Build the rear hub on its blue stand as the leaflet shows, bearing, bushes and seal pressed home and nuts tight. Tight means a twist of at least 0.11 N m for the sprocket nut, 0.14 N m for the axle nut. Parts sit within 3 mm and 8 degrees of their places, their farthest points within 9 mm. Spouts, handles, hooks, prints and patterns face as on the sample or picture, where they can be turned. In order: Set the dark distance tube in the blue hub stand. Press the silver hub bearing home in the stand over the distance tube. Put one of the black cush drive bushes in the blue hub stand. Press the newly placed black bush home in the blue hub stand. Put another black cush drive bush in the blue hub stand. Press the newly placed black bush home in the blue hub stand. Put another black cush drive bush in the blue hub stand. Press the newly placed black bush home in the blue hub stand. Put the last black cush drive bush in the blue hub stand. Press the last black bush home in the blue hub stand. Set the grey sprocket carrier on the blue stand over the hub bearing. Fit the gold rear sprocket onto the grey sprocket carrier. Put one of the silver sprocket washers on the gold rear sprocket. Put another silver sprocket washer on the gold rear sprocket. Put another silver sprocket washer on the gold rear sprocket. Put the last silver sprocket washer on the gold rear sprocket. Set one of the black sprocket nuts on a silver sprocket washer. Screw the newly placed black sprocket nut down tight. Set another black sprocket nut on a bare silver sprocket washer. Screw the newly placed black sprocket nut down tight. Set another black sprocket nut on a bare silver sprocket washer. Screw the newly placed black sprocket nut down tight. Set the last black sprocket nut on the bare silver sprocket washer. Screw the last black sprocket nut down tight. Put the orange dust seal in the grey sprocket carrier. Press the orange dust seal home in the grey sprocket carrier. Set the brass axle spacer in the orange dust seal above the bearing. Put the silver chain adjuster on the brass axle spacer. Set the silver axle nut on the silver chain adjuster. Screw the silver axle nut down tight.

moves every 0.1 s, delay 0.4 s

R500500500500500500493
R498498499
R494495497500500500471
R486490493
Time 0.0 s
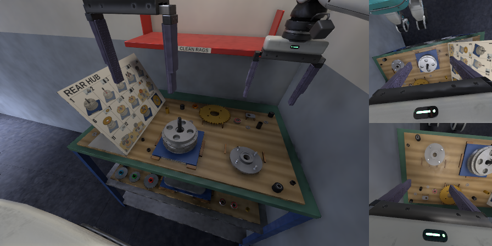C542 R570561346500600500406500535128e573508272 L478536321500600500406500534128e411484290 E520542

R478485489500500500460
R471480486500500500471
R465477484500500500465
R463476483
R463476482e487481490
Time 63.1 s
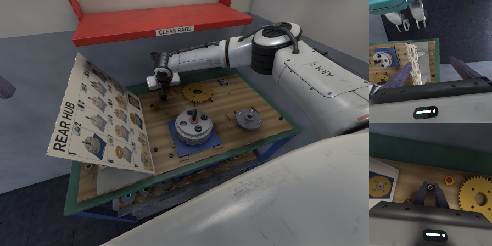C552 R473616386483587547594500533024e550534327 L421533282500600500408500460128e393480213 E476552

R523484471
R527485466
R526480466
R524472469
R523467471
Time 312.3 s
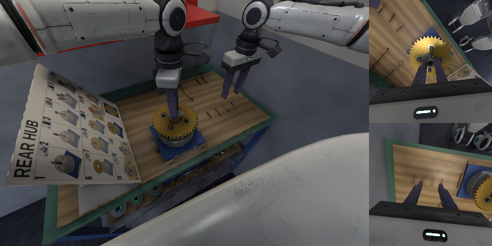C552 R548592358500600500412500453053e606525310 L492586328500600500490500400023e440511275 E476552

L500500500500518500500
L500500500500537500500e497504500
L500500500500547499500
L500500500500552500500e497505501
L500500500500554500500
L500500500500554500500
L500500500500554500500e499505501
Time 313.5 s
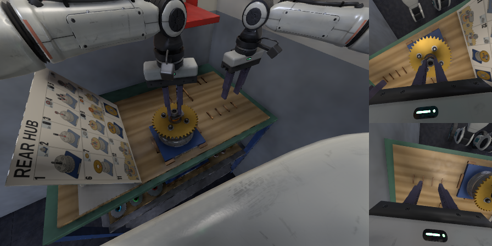C552 R548592358500600500412500453053e606525310 L492586328500600500400500493023e438516276 E476552

L500500500500554500500e499505501
L500500500500554500500
L500500500500554500500e499502500
L500500500500554500500
L500500500500554500500
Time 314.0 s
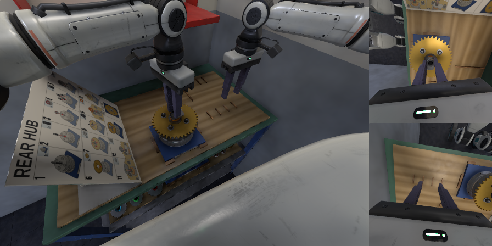C552 R548592358500600500412500453053e606525310 L492586328500600500444500583023e437519277 E476552

L500500500500555500500e500503501
L500500500500555500500
L500500500500554500500
L500500500500554500500e500501500
L500500500500554500500
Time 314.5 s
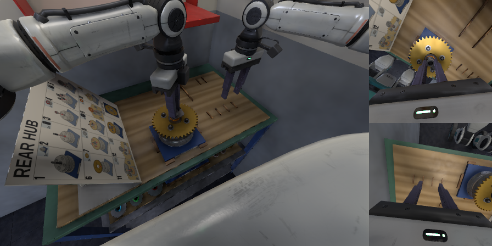C552 R548592358500600500412500453053e606525310 L492587328500600500552500585023e437522277 E476552

L500500500500554500500
L500500500500553500500
L500500500500549500500e500500500
L500500500500542500516
L500500500500525500500
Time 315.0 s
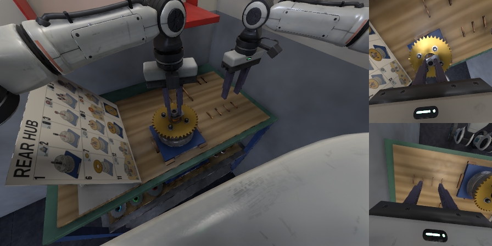C552 R548592358500600500412500453053e606525310 L492587328500600500600500498023e437524278 E476552

hold
hold
hold
hold
L500500500500497500500
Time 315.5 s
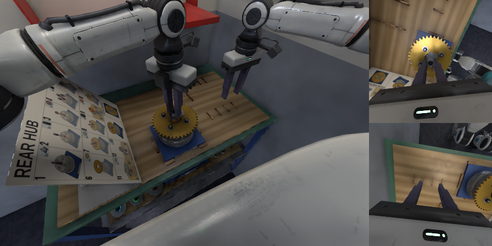C552 R548592358500600500412500453053e606525310 L492587328500600500581500442032e437524278 E476552

L500500500500482500500
L500500500500465500500
L500500500500454500500e501496500
L500500500500449500500
L500500500500447500500
L500500500500446500500e499497499
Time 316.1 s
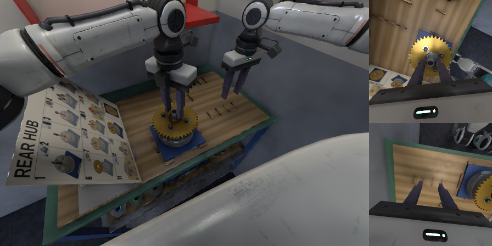C552 R548592358500600500412500453053e606525310 L492587328500600500591500459039e437525278 E476552

L499500500500446500500
L500500500500446500500e501496500
L500500500500445500500
L500500500500445500500e502495500
L500500500499446500500
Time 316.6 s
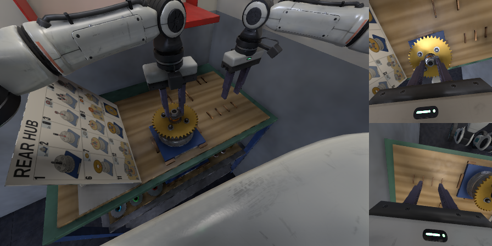C552 R548592358500600500412500453053e606525310 L492587328500600500589500545039e437523278 E476552

L500500500499446500500
L500500500500446500500e501493499
L500500500500446500500
L500499500500446500500
L500500500500446500500
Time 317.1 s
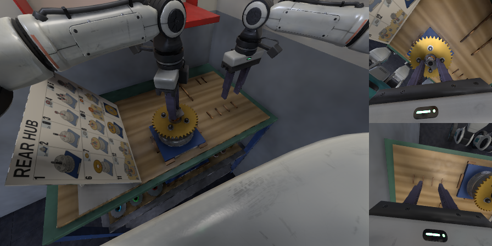C552 R548592358500600500412500453053e606525310 L492587328500600500496500600039e437521277 E476552

L500500500500446500500e501494499
L500500500500446500500
L500500500500446500500
L500500500500446500500e502493498
L500500500500446500500
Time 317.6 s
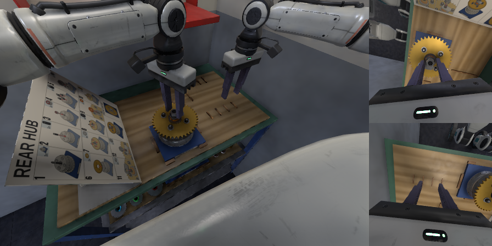C552 R548592358500600500412500453053e606525310 L492587328500600500417500556039e437519277 E476552

L501500500500446499500
L500500500500446499500e500493498
L499500500500447500500
L500500500500451500500
L501500500500458500500e503495499
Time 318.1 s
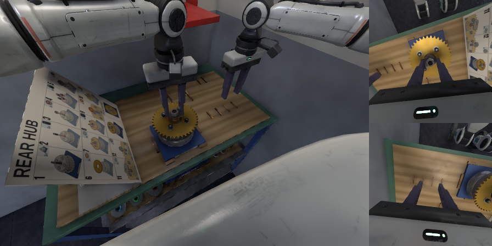C552 R548592358500600500412500453053e606525310 L492587328500600500415500447039e438515276 E476552

L500500500500476500500
L500500500500492500500
hold
L500500500500500500461
hold
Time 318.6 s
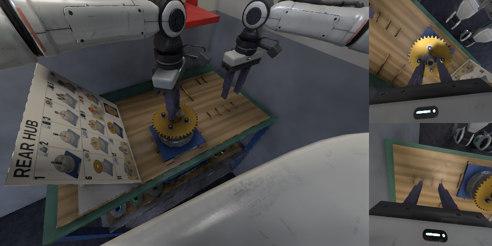C552 R548592358500600500412500453053e606525310 L492587328500600500487500401039e440512275 E476552

hold
hold
hold
hold
hold
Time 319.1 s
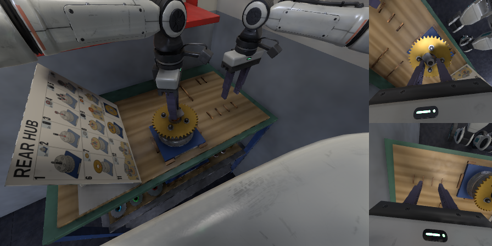C552 R548592358500600500412500453053e606525310 L492587328500600500491500400026e439512275 E476552

hold
L500500500500518500500
L500500500500537500500e498504501
L500500500500547500500
L500500500500552500500
L500500500500554500500e498505501
L500500500500554500500
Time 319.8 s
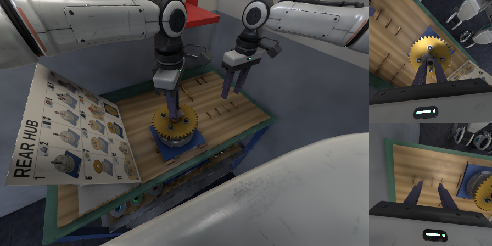C552 R548592358500600500412500453053e606525310 L492587328500600500471500404023e439512275 E476552

L500500500500554500500
L500500500500554500500e499504501
L500500500500554500500
L500500500500554500500
L500500500500554500500e499504501
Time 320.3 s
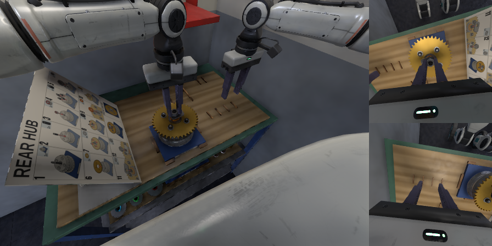C552 R548592358500600500412500453053e606525310 L492587328500600500402500483023e438517276 E476552

L500500500500554500500
L500500500500555500500
L500500500500555500500e500505501
L500500500500554500500
L500500500500554500500e500502500
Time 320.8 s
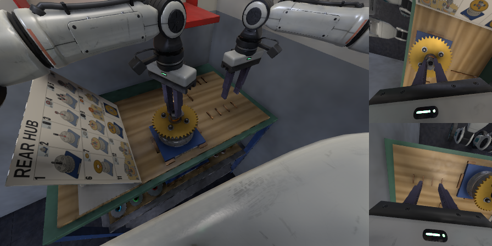C552 R548592358500600500412500453053e606525310 L492587328500600500428500569023e437519277 E476552

L500500500500554500500
L500500500500554500500
L500500500500554500500e499502500
L500500500500554500500
L500500500500554500500
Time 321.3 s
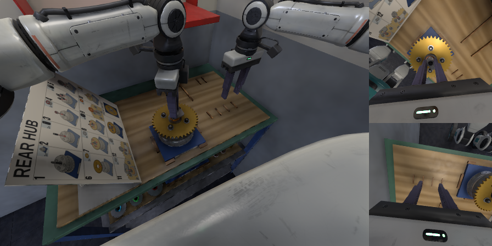C552 R548592358500600500412500453053e606525310 L492587328500600500533500594023e437521277 E476552

L500500500500554500500e500502500
L500500500500555500500
L500500500500554500500
L500500500500549500500e500500500
L500500500500541500516
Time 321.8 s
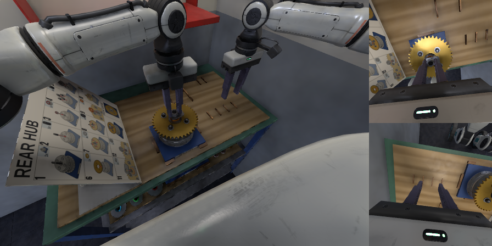C552 R548592358500600500412500453053e606525310 L492587328500600500598500519023e437523278 E476552

L500500500500524500500
L500500500500508500500
hold
L500500500500497500500
L500500500500482500500
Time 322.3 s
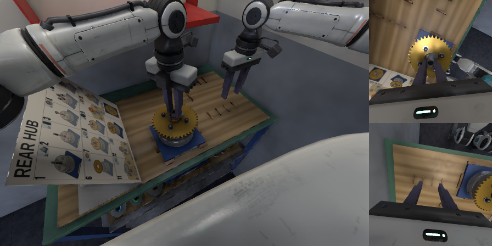C552 R548592358500600500412500453053e606525310 L492587328500600500582500443038e437524278 E476552

L500500500500465500500
L500500500500454500500e499497499
L500500500500448500500
L500500500500446500500
L500500500500446500500e500495499
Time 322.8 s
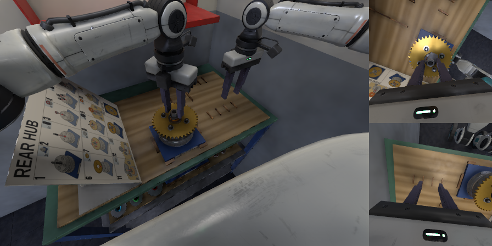C552 R548592358500600500412500453053e606525310 L492587328500600500594500466039e437524278 E476552

L500500500500446500500
L500499500500446500500
L500500500500446500500
L500500500500446500500e500495499
L500500500500446500500
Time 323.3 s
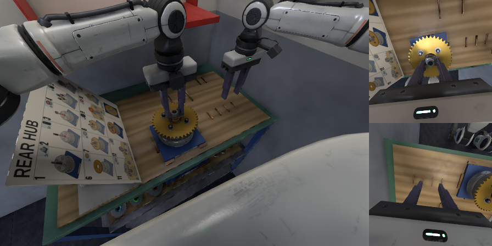C552 R548592358500600500412500453053e606525310 L492587328500600500578500563039e437522278 E476552

L499500500500446500500
L500500500500446500500e501494499
L500500500500446500500
L500500500500446500500
L500500500499446500500e502496499
